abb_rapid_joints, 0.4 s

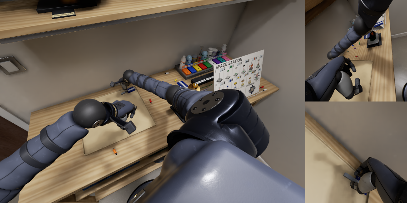R joints 37 35 -31 57 30 -49 27, 658 -428 30, -1 0 -100, 95 -30 -1, 10, tips 15 29 124, 15 64 125, 6 44 74, -10 40 66, -21 39 60. L joints 66 0 -80 107 52 -72 27, 340 -201 237, 0 -1 -100, -25 97 -1, 10, tips 18 -29 106, 18 -65 108, 7 -43 74, -10 -40 66, -21 -40 59. Torso joints 809. Base. Head -51 51. Camera 99 -59 694, 39 -49 -78, -78 -63 0
T_ROB_R: MoveAbsJ [37.0,35.5,-31.4,56.8,30.0,-48.6,26.6], vmax, fine, tool0;
T_ROB_R: g_MoveTo 9.6;
T_ROB_R: Set_thumb [15.1,29.2,124.3];
T_ROB_R: Set_index [15.1,64.0,125.4];
T_ROB_R: Set_middle [6.2,43.6,74.3];
T_ROB_R: Set_ring [-9.8,40.1,66.4];
T_ROB_R: Set_little [-21.5,39.2,59.7];
T_ROB_L: MoveAbsJ [65.6,-0.4,-80.4,106.7,52.1,-71.8,26.7], vmax, fine, tool0;
T_ROB_L: g_MoveTo 10.4;
T_ROB_L: Set_thumb [17.9,-28.8,106.3];
T_ROB_L: Set_index [17.8,-65.1,107.9];
T_ROB_L: Set_middle [6.6,-43.4,73.8];
T_ROB_L: Set_ring [-10.0,-40.1,65.7];
T_ROB_L: Set_little [-21.2,-39.6,59.3];
Set_torso [809.1];
Set_base [0.0,0.0,0.0];
Set_head [-50.8,51.3];

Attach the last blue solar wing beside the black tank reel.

T_ROB_R: MoveAbsJ [37.3,33.9,-31.7,53.0,29.6,-45.8,25.7], vmax, fine, tool0;
T_ROB_R: g_MoveTo 0.0;
T_ROB_R: Set_thumb [15.2,36.9,124.3];
T_ROB_R: Set_index [16.3,56.9,125.5];
T_ROB_R: Set_middle [6.5,43.9,74.2];
T_ROB_R: Set_ring [-9.8,40.0,66.7];
T_ROB_R: Set_little [-20.9,39.2,60.1];
T_ROB_L: MoveAbsJ [65.6,-0.4,-80.3,106.3,52.3,-71.7,26.5], vmax, fine, tool0;
T_ROB_L: g_MoveTo 10.3;
T_ROB_L: Set_thumb [17.8,-28.7,106.4];
T_ROB_L: Set_middle [6.7,-43.8,73.3];
T_ROB_L: Set_ring [-10.1,-40.2,65.4];
T_ROB_L: Set_little [-21.7,-39.6,58.6];
